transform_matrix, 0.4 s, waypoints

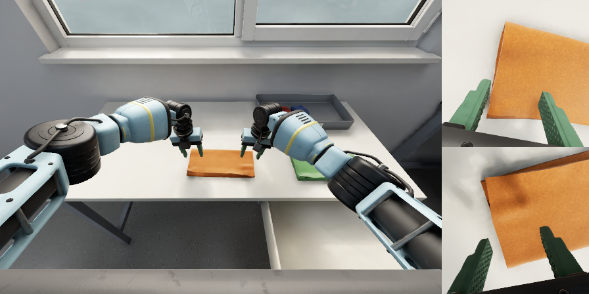R 614 -120 824, 0 14 -99, 4 99 14, 57. L 621 114 823, -1 -13 -99, -4 -99 13, 57. Base. Head 0 48. Camera 156 0 1379, 67 0 -74, 0 -100 0
right matrix: -0.999 0.042 0.003 0.614 0.042 0.989 0.144 -0.120 0.003 0.144 -0.990 0.824; gripper: 0.057
left matrix: 0.999 -0.038 -0.011 0.621 -0.039 -0.990 -0.134 0.114 -0.005 0.134 -0.991 0.823; gripper: 0.057
base: 0.000 0.000 0.000
head: 0.001 0.837

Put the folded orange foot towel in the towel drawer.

right matrix: -0.999 0.041 0.004 0.614 0.041 0.989 0.143 -0.119 0.002 0.143 -0.990 0.780
left matrix: 0.999 -0.046 -0.012 0.620 -0.048 -0.990 -0.133 0.114 -0.005 0.134 -0.991 0.780
head: 0.000 0.836
